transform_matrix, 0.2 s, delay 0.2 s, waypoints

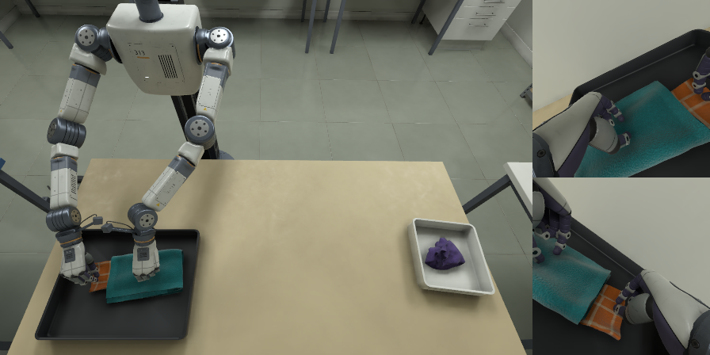R 791 -181 28, 25 19 -95, 94 18 29, 0, tips 15 40 124, 16 55 125, 6 43 73, -10 40 65, -21 39 58. L 772 -14 40, 6 -17 -98, -99 -17 -3, 10, tips 15 -29 124, 16 -66 125, 7 -44 72, -9 -41 64, -21 -40 57. Base. Camera 1000 383 992, -54 1 -84, 0 100 2
right matrix: -0.225 0.941 0.255 0.791 0.965 0.178 0.193 -0.181 0.136 0.289 -0.948 0.028; gripper: 0.000; thumb: 0.015 0.040 0.124; index: 0.016 0.055 0.125; middle: 0.006 0.043 0.073; ring: -0.010 0.040 0.065; little: -0.021 0.039 0.058
left matrix: 0.156 -0.986 0.064 0.772 -0.971 -0.165 -0.174 -0.014 0.183 -0.035 -0.983 0.040; gripper: 0.010; thumb: 0.015 -0.029 0.124; index: 0.016 -0.066 0.125; middle: 0.007 -0.044 0.072; ring: -0.009 -0.041 0.064; little: -0.021 -0.040 0.057
base: 0.000 0.000 0.000

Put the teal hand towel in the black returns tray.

right matrix: -0.225 0.941 0.254 0.793 0.965 0.179 0.192 -0.181 0.136 0.289 -0.948 0.034; thumb: 0.015 0.046 0.125; index: 0.017 0.048 0.125; middle: 0.006 0.044 0.075; ring: -0.010 0.040 0.066; little: -0.021 0.039 0.059
left matrix: 0.160 -0.985 0.058 0.771 -0.971 -0.168 -0.171 -0.015 0.178 -0.030 -0.984 0.040; gripper: 0.012; thumb: 0.015 -0.028 0.125; index: 0.015 -0.068 0.126; ring: -0.009 -0.040 0.065; little: -0.021 -0.039 0.058
